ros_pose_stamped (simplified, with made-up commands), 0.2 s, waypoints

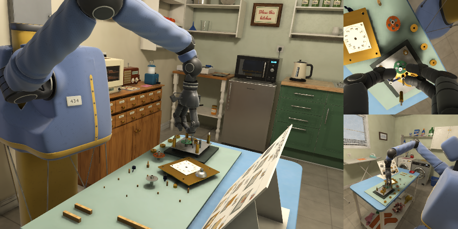R 598 160 107, 0 -1 -100, -86 50 0, 18, tips 0 -21 158, 15 19 160, -15 20 160. Base. Camera 1141 -782 472, -53 81 -26, 82 57 8
pose: {position: {x: 0.5980, y: 0.1605, z: 0.1074}, orientation: {x: 0.498, y: -0.867, z: 0.003, w: 0.002}}
gripper: {position: 0.0182}
thumb: {thumb_x: 0.0000, thumb_y: -0.0212, thumb_z: 0.1584}
index: {index_x: 0.0152, index_y: 0.0194, index_z: 0.1603}
middle: {middle_x: -0.0152, middle_y: 0.0196, middle_z: 0.1601}
base: {forward: 0.0000, left: 0.0000, turn_left: 0.000}

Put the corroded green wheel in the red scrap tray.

pose: {position: {x: 0.5973, y: 0.1605, z: 0.0936}, orientation: {x: 0.495, y: -0.869, z: 0.001, w: 0.005}}
thumb: {thumb_x: 0.0000, thumb_y: -0.0211, thumb_z: 0.1585}
index: {index_x: 0.0152, index_y: 0.0197, index_z: 0.1596}
middle: {middle_x: -0.0152, middle_y: 0.0200, middle_z: 0.1594}
base: {forward: -0.0001, left: 0.0000, turn_left: 0.000}
